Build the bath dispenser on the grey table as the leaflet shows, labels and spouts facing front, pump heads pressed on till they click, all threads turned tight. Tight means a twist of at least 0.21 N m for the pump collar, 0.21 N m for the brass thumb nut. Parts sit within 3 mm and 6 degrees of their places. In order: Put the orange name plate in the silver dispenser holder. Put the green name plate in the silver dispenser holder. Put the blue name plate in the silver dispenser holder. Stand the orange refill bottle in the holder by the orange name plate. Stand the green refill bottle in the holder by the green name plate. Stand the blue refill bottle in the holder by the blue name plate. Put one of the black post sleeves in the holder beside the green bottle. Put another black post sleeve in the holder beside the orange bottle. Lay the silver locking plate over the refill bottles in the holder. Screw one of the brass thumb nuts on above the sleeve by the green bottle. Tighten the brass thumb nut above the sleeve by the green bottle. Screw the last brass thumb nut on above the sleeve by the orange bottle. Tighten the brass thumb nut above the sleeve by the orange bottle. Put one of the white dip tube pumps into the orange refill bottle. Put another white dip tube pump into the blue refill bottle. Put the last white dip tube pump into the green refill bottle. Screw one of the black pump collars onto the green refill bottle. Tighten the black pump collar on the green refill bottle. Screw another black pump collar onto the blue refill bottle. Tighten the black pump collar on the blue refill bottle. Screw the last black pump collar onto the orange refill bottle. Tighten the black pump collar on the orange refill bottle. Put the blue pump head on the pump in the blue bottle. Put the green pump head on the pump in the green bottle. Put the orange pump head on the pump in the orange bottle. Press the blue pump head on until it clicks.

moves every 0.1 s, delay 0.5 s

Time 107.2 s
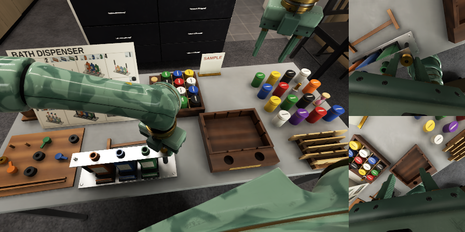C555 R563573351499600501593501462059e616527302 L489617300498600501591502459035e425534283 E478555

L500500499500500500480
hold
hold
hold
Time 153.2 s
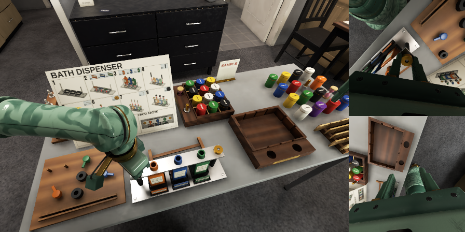C551 R603573317499600501572501430059e634529251 L468617294498600500429499570025e397558293 E500551

hold
hold
L500500500500500500500
hold
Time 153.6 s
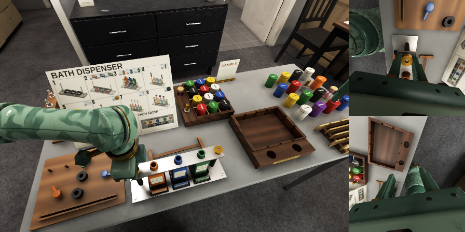C551 R603574317499600501572501430059e634529252 L468618294498600500500500600025e397562291 E500551

hold
hold
hold
L500500500500500500500
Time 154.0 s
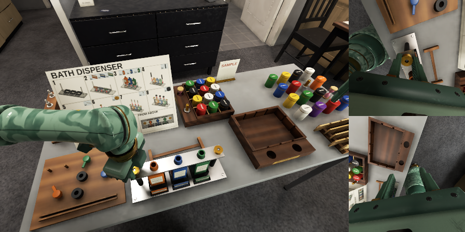C551 R603574317499600501572501430059e634529251 L468618294499600500526500596025e397563291 E500551

hold
hold
hold
L500500500500500500510
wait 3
L500499499500493500500
L500499500500473499500
L501499501500455499500
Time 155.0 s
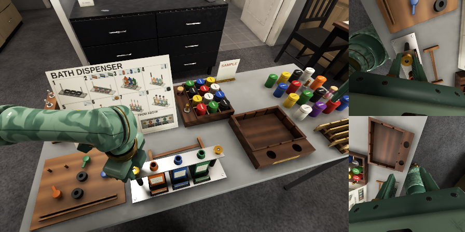C551 R603574317499600501572501430059e634529251 L468618294498600500527500596027e397563291 E500551

L500499501500447500500
L500500500500446501500
L500500500500446500500
L500499500500446500500
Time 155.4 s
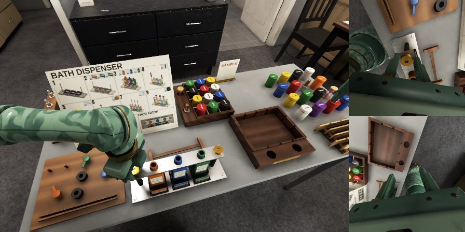C551 R603574317499600501572501430059e634529251 L468618294498600500523500597035e397563291 E500551

L500499499500447500500
L500500499500447500500e501495502
L500500499500446500500
L500499500500446500500
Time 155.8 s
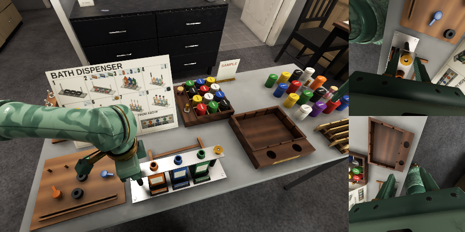C551 R603574317499600501572501430059e634529251 L468618294499600500454499589035e397560292 E500551

L500499500500446500500
L500500500499446500500
L500500499499446500500
L500500499500446500500
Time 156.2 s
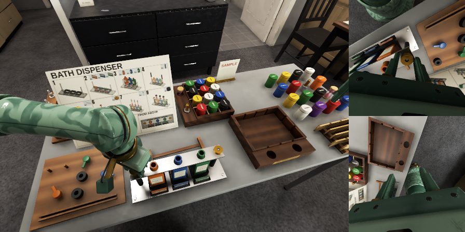C551 R603574317499600501572501430059e634529251 L468618294499600501405499531035e397556293 E500551

L500499500500446500500
L500499499500447500500e500496501
L499499500499447500500
L499500499499446500500
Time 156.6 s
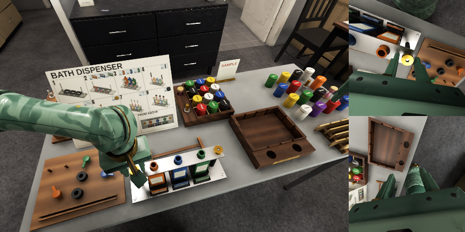C551 R603574317499600501572501430059e634529251 L468618294499600501411500454035e397553294 E500551

L500500500500446500500
L500500499500446500500
L500499499500446500500
L500499500499446500500
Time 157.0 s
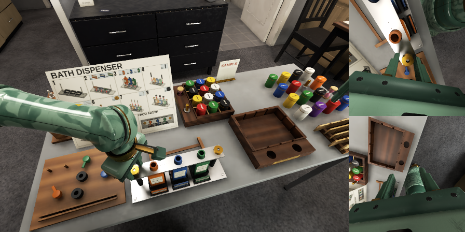C551 R603574317499600501572501430059e634529251 L468618294499600501469501405035e398550295 E500551

L500499500499446500500
L500500500500446500500
L500500499500446500500
L500500499500447500500
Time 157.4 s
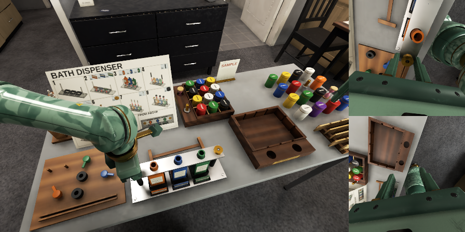C551 R603574317499600501572501430059e634529251 L468618294499600501546501411035e399547296 E500551

L500499499500447500500e501496501
L500499500500453500500
L500500500499472500500
L500500500500490500500
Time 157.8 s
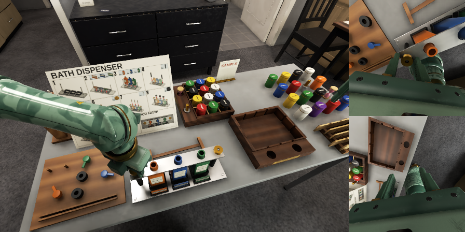C551 R603574317499600501572501430059e634529251 L468618294499600501595501470035e400544297 E500551

hold
hold
L500499499500501500481
hold
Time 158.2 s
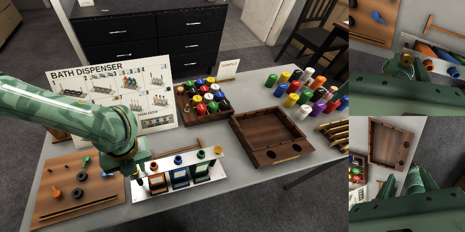C551 R603574317499600501572501430059e634529251 L468618294499600501591501542035e400541297 E500551

hold
L500500500
L500500500500506500500
L500500500500526500500
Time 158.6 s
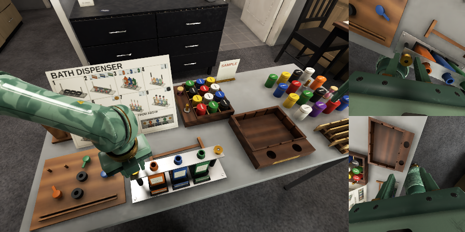C551 R603574317499600501572501430059e634529251 L468618294499600501586501550035e401541297 E500551

L500500500500544499500
L500500500500552500500
L500500500500554500500
L500500500500554500500
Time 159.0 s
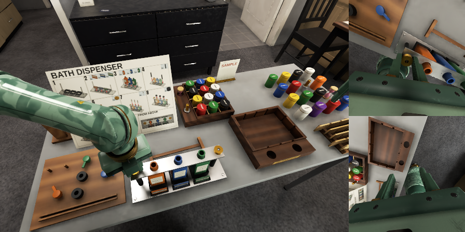C551 R603574317499600501572501430059e634529251 L468618294499600501587501550025e401541297 E500551

L500500500500554500500
L500500500500554500500e497509498
L500500500500554500500
L499500500500554500500
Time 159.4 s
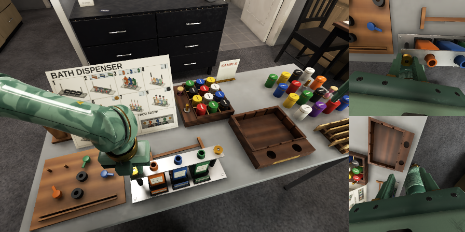C551 R603574317499600501572501430059e634529251 L468618294499600501600501499025e400543297 E500551

L499500501500554500500
L499500501500554500500
L499500501500554499500
L499499501500554499500e497510496
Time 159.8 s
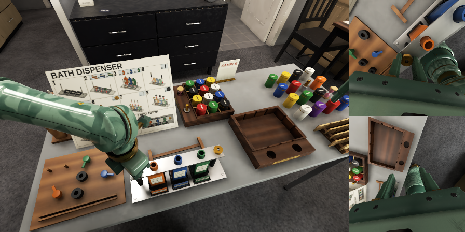C551 R603574317499600501572501430059e634529251 L468618294499600500570501428025e399545296 E500551

L499499501501554500500
L499499502501554500500
L499499502501554500500
L499499502501554500500
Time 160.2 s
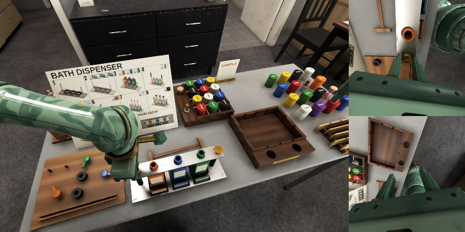C551 R603574317499600501572501430059e634529251 L468618294498600501499500400025e399548296 E500551

L500499502501554500500
L500499502501554499500
L500499502501554499500e497512495
L500499502501554499500
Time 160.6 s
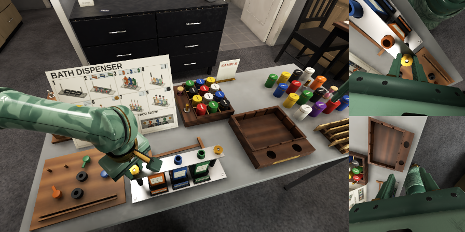C551 R603574317499600501572501430059e634529251 L468618294499600500428499430025e398552295 E500551

L500499502501554499500
L500499502501554499500
L501499502501554499500
L501499502500554499500
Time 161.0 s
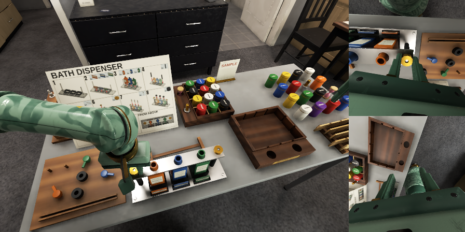C551 R603574317499600501572501430059e634529251 L468618294498600500400498502025e398555294 E500551

L501499502500554499500
L501499502500554499500
L501499502500547499500
L501499501500527499500
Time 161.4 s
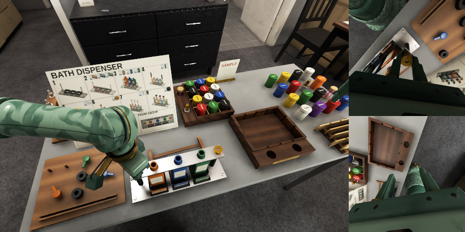C551 R603574317499600501572501430059e634529251 L468618294498600500431499572025e397559293 E500551

L501499501500509499500
hold
hold
L500500500500500500500
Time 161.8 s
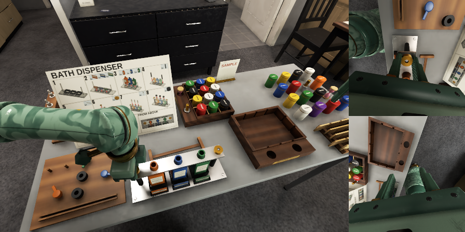C551 R603574317499600501572501430059e634529251 L468618294498600500502500600025e397562292 E500551

hold
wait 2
L500500500500500500500
hold
hold
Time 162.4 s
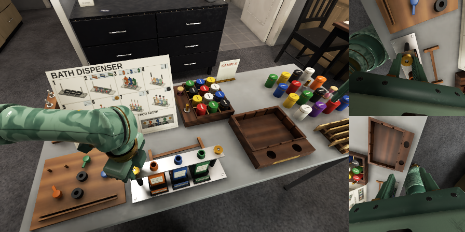C551 R603574317499600501572501430059e634529251 L468618294498600500527500596025e397563291 E500551

hold
L500500500500500500510
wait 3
L500499499500498500500
L500499500500482499500
L501499501500461499500
L501499501500449500500
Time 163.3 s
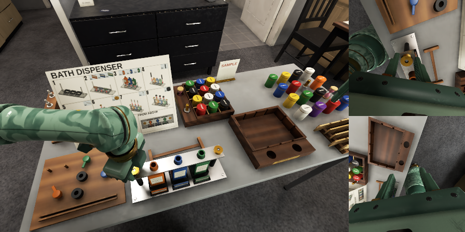C551 R603574317499600501572501430059e634529251 L468618294498600500527500596035e397563291 E500551

L500500500500446500500
L500500499500446500500
L500499499500446500500
L500499500500447500500
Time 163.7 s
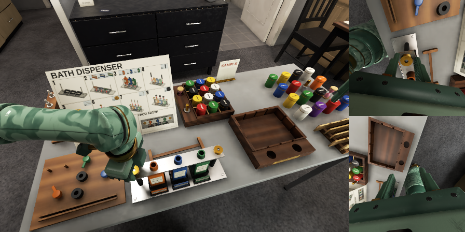C551 R603574317499600501572501430059e634529251 L468618294499600500510500600035e397562291 E500551

L500500500500447500500
L500500499499446500500
L500499499500446500500e501495502
L500499499500446500500
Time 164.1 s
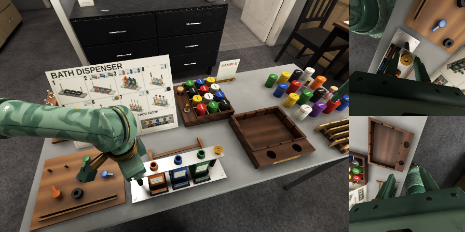C551 R603574317499600501572501430059e634529251 L468618294499600501436499577035e397559292 E500551

L500500500500446500500
L500500500499446500500
L500500499499446500500
L499499499500446500500
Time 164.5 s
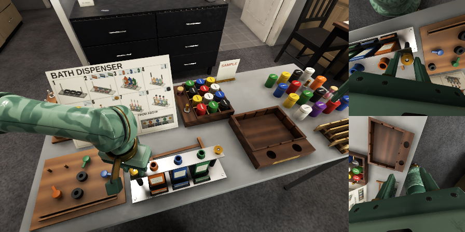C551 R603574317499600501572501430059e634529251 L468618294499600501400499510035e397555294 E500551

L500499500500446500500
L500499500500447500500
L500500500499446500500
L500500499499446500500
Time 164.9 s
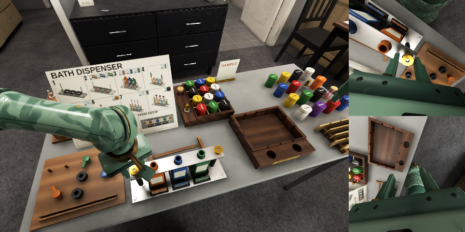C551 R603574317499600501572501430059e634529251 L468618294499600501423500437035e398552294 E500551

L500500499500446500500e501496501
L500499499500447500500
L500499500499447500500
L500500500499446500500
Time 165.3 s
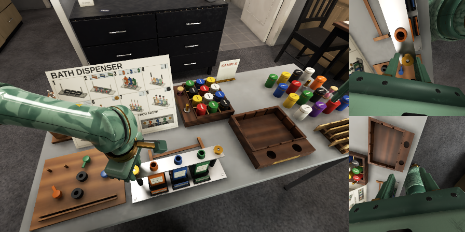C551 R603574317499600501572501430059e634529251 L468618294499600501490501401035e398549295 E500551

L500500500500446500500
L500500499500446500500
L499499499500446500500
L499499499500446500500
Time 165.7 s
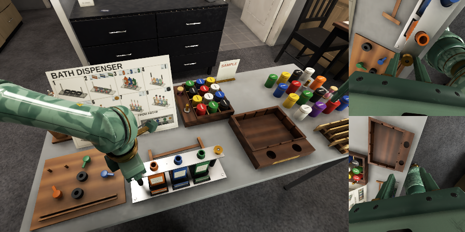C551 R603574317499600501572501430059e634529251 L468618294499600501563501422035e399547296 E500551

L500499500500448500500
L500500500499464500500
L500500500500485500500
L500500499500497500500
